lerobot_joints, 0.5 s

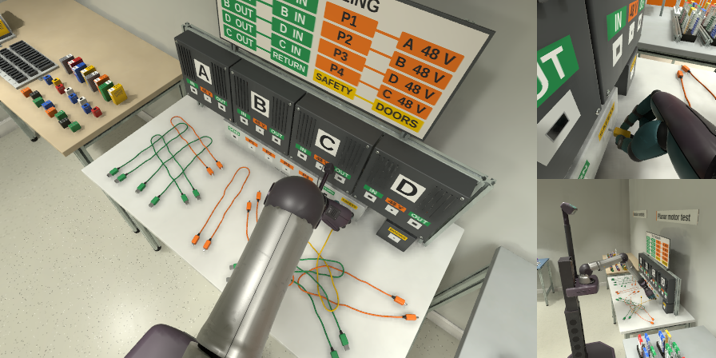R joints -12 80 8 63 100 -52 -3, 710 36 851, 53 -2 -85, -5 -100 0, 1, tips 16 35 124, 16 57 125, 6 45 63, -10 43 56, -22 42 51. Torso joints 826. Base. Camera 157 -41 1760, 46 32 -83, 60 -80 3
{"j1.pos": -11.5, "j2.pos": 80.4, "j3.pos": 8.1, "j4.pos": 63.4, "j5.pos": 100.2, "j6.pos": -52.5, "j7.pos": -2.5, "grip.pos": 1, "thumb_x.pos": 16.0, "thumb_y.pos": 35.4, "thumb_z.pos": 123.8, "index_x.pos": 15.9, "index_y.pos": 57.3, "index_z.pos": 125.4, "middle_x.pos": 6.3, "middle_y.pos": 45.3, "middle_z.pos": 62.6, "ring_x.pos": -10.0, "ring_y.pos": 43.4, "ring_z.pos": 55.6, "little_x.pos": -22.0, "little_y.pos": 42.2, "little_z.pos": 50.6, "t1.pos": 826.1, "forward.pos": 0.0, "left.pos": 0.0, "turn_left.pos": 0.0}

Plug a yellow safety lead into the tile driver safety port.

{"j1.pos": -11.3, "j2.pos": 81.5, "j3.pos": 8.8, "j4.pos": 60.3, "j5.pos": 101.0, "j6.pos": -53.2, "j7.pos": -4.9, "grip.pos": 1, "thumb_x.pos": 20.0, "thumb_y.pos": 63.2, "thumb_z.pos": 111.8, "index_x.pos": 21.9, "index_y.pos": 27.3, "index_z.pos": 110.4, "middle_x.pos": 6.3, "middle_y.pos": 45.4, "middle_z.pos": 62.6, "ring_x.pos": -10.1, "ring_y.pos": 43.6, "ring_z.pos": 55.6, "little_x.pos": -21.7, "little_y.pos": 42.2, "little_z.pos": 50.5, "t1.pos": 826.1, "forward.pos": -0.1, "left.pos": -0.1, "turn_left.pos": 0.0}
